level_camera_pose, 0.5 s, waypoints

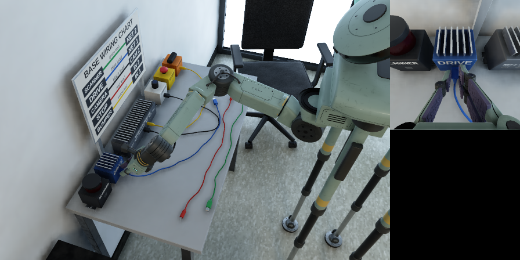R -265 1043 739, -60 78 20, 32 0 95, 16. Base. Camera 1093, 0 74 67, 100 0 0
R434761435440578520532500595016 B500500500

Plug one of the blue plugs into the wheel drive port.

R434761435441578521533500594031
